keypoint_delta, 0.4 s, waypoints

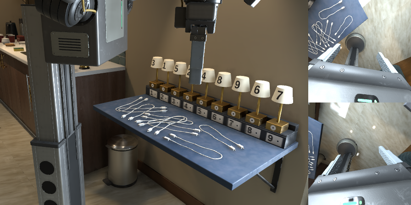R 84 112 519, 0 100 0, -15 0 -99, 110. L 188 59 934, 0 100 0, -15 0 -99, 110. Base. Camera 604, 1 33 94, 100 -3 0

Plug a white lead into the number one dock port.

R501500500 L501500500 B500500637
